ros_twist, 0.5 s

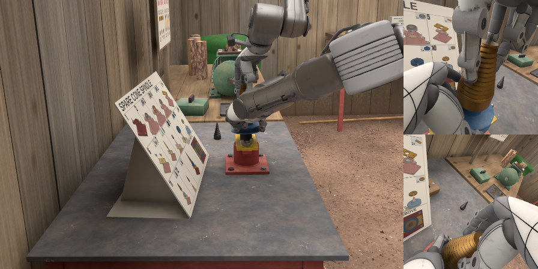R 616 -79 207, 0 0 -100, 26 -96 0, 35, tips 14 22 134, 27 73 136, 6 74 136, -11 47 60. L 607 -74 123, -22 -68 -70, -93 35 -5, 43, tips 12 -12 133, 26 -95 135, 7 -49 67, -11 -47 60. Base. Camera 665 1177 474, 6 -96 -29, -100 -5 -3

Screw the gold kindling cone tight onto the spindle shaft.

right_twist: {linear: {x: 0.001, y: 0.001, z: 0.000}, angular: {x: 0.01, y: -0.01, z: 1.34}}
right_gripper: {position: 0.044}
right_thumb: {thumb_x: -0.001, thumb_y: -0.010, thumb_z: 0.000}
right_index: {index_x: -0.001, index_y: 0.014, index_z: 0.000}
right_middle: {middle_x: 0.000, middle_y: 0.016, middle_z: 0.000}
right_ring: {ring_x: 0.000, ring_y: -0.001, ring_z: 0.004}
left_twist: {linear: {x: 0.000, y: 0.000, z: 0.000}, angular: {x: 0.00, y: 0.00, z: 0.00}}
left_gripper: {position: 0.028}
left_thumb: {thumb_x: 0.000, thumb_y: 0.000, thumb_z: 0.000}
left_index: {index_x: 0.000, index_y: 0.000, index_z: 0.000}
left_middle: {middle_x: 0.000, middle_y: 0.000, middle_z: 0.000}
left_ring: {ring_x: 0.000, ring_y: 0.000, ring_z: 0.000}
cmd_vel: {linear: {x: 0.000, y: 0.000}, angular: {z: 0.000}}
